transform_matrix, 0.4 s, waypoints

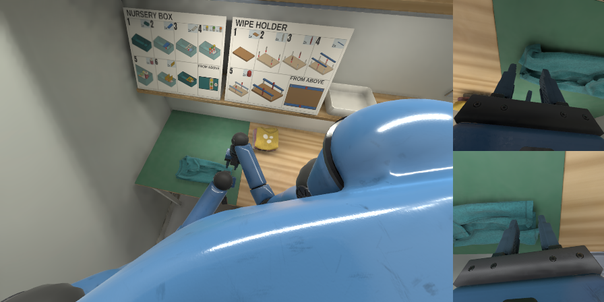R 396 -195 66, -6 19 -98, -58 -80 -12, 36. L 326 -135 79, 26 -19 -95, 59 80 0, 44. Base. Camera 90 -27 856, 45 -20 -87, -41 -91 0
right matrix: 0.810 -0.584 -0.062 0.396 -0.564 -0.803 0.195 -0.195 -0.164 -0.122 -0.979 0.066; gripper: 0.036
left matrix: -0.760 0.594 0.264 0.326 0.563 0.805 -0.190 -0.135 -0.325 0.005 -0.946 0.079; gripper: 0.044
base: 0.000 0.000 0.000

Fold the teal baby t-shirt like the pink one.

right matrix: 0.810 -0.584 -0.063 0.396 -0.564 -0.803 0.194 -0.195 -0.164 -0.122 -0.979 0.059
left matrix: -0.760 0.594 0.265 0.326 0.563 0.805 -0.189 -0.135 -0.326 0.006 -0.945 0.072; gripper: 0.045
